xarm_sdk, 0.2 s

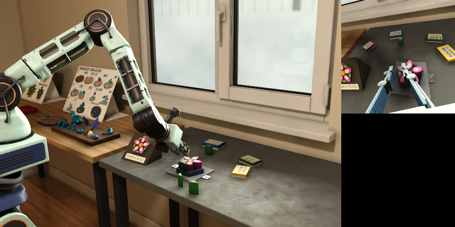R 484 -321 880, 75 20 -64, 27 -96 2, 22. Base. Camera -398 -1093 1343, 71 66 -27, 67 -74 -4
arm.set_servo_cartesian([483.8, -320.7, 880.3, 178.3, -50.5, 17.0])
arm.set_gripper_position(135)
base.move(0.0, 0.0, 0.0)

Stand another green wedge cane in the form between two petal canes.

arm.set_servo_cartesian([473.9, -325.0, 902.3, 178.7, -50.0, 11.7])
arm.set_gripper_position(333)
base.move(0.0, -0.2, 0.0)
